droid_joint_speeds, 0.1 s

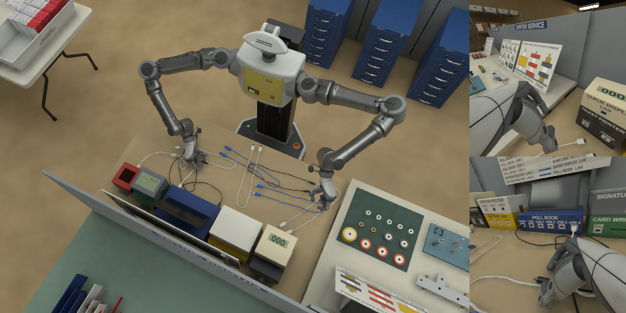R joints 53 73 -79 115 -144 18 -83, 518 -165 8, -4 64 -77, 100 6 -1, 13, tips 16 30 123, 18 71 124, 7 47 80, -11 44 71. L joints 79 107 -83 122 -124 56 -59, 549 464 224, 46 -27 -85, -50 -87 1, 15, tips 16 -29 122, 18 -73 124, 7 -47 80, -11 -44 71. Torso joints 684. Base. Camera 1136 442 1838, -36 -23 -90, -45 89 -5

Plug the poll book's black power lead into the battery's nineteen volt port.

[-0.07, -0.05, 0.03, -0.03, -0.07, 0.01, 0.02, 0.87, 0.000, 0.000, 0.000, 0.000, 0.000, 0.000, 0.000, 0.000, 0.000, 0.000, 0.000, 0.000, 0.00, -0.01, 0.00, -0.01, 0.00, 0.00, 0.00, 0.86, 0.000, 0.000, 0.000, 0.000, 0.000, 0.000, 0.000, 0.000, 0.000, 0.000, 0.000, 0.000, 0.000, 0.000, 0.000, 0.00]
